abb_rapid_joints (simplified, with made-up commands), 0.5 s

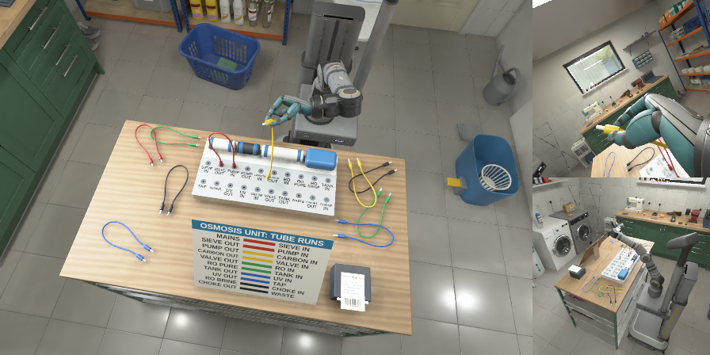R joints 10 25 26 42 -94 90 145, 535 -174 477, 75 -63 -20, -63 -77 5, 2, tips 12 27 105, 14 47 106, 6 38 53. Torso joints 466. Base. Camera 1065 -116 1191, -45 -5 -89, -16 99 2
MoveAbsJ [10.0,24.5,26.2,41.7,-93.5,89.9,144.7], v10, fine, tool0;
g_MoveTo 2.4;
Set_thumb [12.4,27.3,105.1];
Set_index [14.2,47.1,106.2];
Set_middle [5.6,37.6,52.9];
Set_torso [466.3];
Set_base [0.0,0.0,0.0];

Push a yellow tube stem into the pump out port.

MoveAbsJ [11.0,33.1,22.7,45.2,-93.3,94.3,157.8], v200, fine, tool0;
g_MoveTo 0.0;
Set_thumb [16.6,43.3,100.2];
Set_index [16.4,32.1,100.0];
Set_middle [5.6,37.6,52.8];
